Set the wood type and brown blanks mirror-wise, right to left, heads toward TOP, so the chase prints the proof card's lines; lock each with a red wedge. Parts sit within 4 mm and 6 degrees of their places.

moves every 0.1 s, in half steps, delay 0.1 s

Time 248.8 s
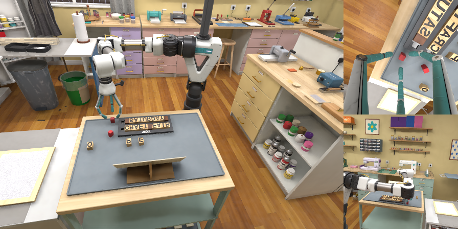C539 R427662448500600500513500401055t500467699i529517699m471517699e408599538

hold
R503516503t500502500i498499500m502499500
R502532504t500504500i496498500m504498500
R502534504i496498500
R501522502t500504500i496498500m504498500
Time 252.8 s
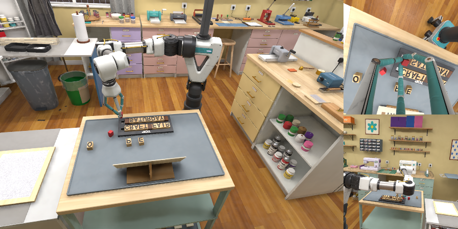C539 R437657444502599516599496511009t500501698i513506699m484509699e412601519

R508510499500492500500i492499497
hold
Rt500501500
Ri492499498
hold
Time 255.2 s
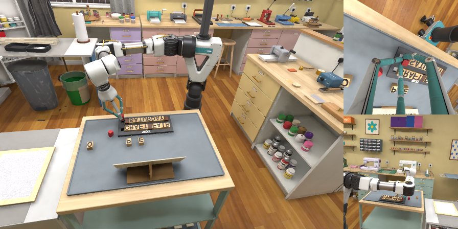C539 R437662443518597518598481507010t500501699i513507699m484509699e411602521

R503524501
R504512500t500503499i493496497m507496498
R504504498498500501500
R502506504488500499500
R500508511479500497500i493498498
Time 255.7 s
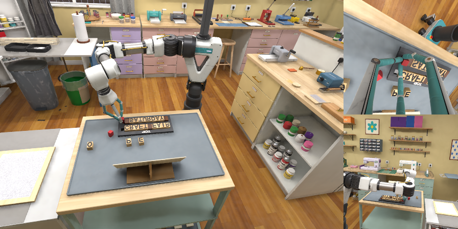C539 R438666443519597516598480507009t500501698i513506699m484508699e411603523

R500512515474500496500i493499498
R501512513479500497500m507498498
R501510508486500498500
Ri493498498
hold
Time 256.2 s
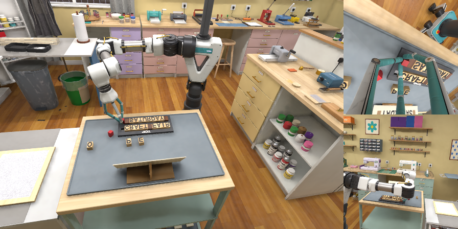C539 R437668444521598502597479510010t500501698i513507699m484509699e408601534

hold
Rm508497498
hold
Rt500501500i496499499m504499499
R503496503t500499500i500499500m501500500
Ri501500500m499500500
R503494503t500498500i502501500m499501500
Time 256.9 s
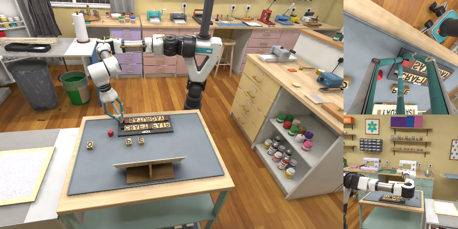C539 R437668444521598502597479510010t500500698i514506699m483509699e408601534

R503492501t500498500i502502500m498501500
R503488501t500497500i503502500m498502500
R503482501t500486501i507505500m493504500
R503474501t500478501i511507500m489507500
R499468492t500475501i514509500m486509500
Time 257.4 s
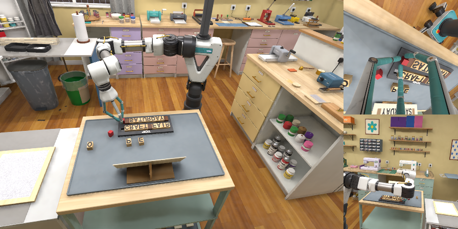C539 R437666444521598502597479510032t500486699i521512699m475514700e408600534

R493464475t500481500i512507500m488507500
R486468456501516506500t500490500i506504500m494503500
R484478439503542516500i500501500m499500500
R485488432503566525500i497499500m503499500
R486494430505578531500i497498500m504498500e517508431
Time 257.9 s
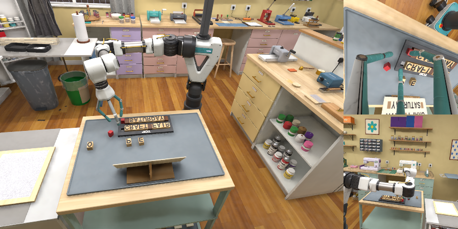C539 R434660434514599500598486489059t500467699i530518699m466519700e410602524

R486500436505570526500m504498500
R487506442505550520500m504498500
R487510457503528512500
hold
R498500495499504503500
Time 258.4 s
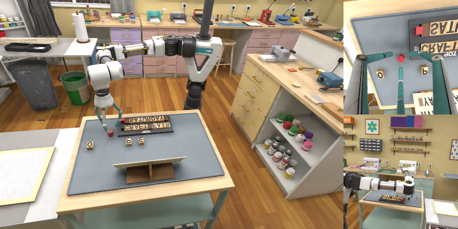C539 R430662422500600501589500455054t500467699i529517699m471517700e414603512

hold
hold
hold
R502516499500502500500t500504500i496498500m505497500
R500532500
R500534500t500504500i496498500
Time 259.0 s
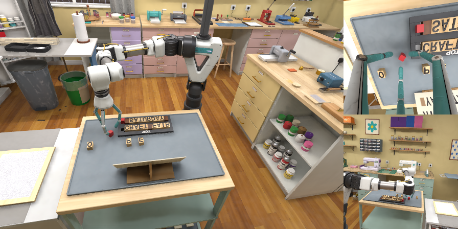C539 R429664422500600500589500454049t500469699i527516699m473516700e414604512

R501522502t500504500i496497500m505497500
Rt500504500i496497500
Rt500504500i496498500m505497500
R503498501t500504500i496498500m505497500
Rt500504500i496498500
